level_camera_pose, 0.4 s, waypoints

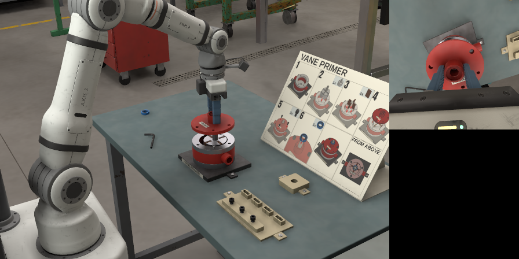R 28 633 1341, 0 100 -1, 24 -1 -97, 37. Camera 1632, -2 45 89, 100 4 0
R507658585500600499524499403037

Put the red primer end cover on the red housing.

R507667585500600499524499403028
